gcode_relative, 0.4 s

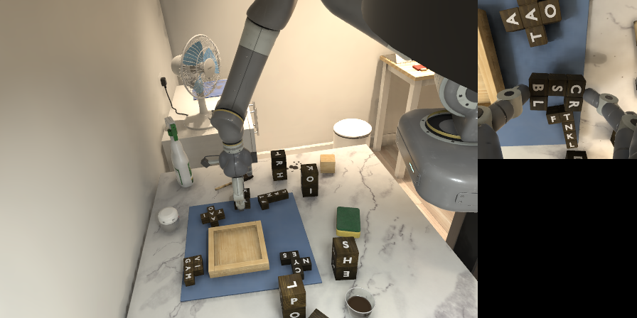R 586 -103 70, 1 -2 -100, 18 -98 2, 72, tips 0 -49 175, 30 108 169, 0 46 178, -30 108 169. Camera 367 671 721, 22 -81 -54, -98 -18 -12

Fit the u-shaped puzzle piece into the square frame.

G91 G1 X-8.8 Y43.1 Z13.4 A-0.3 B0.0 C-31.2 S56.9
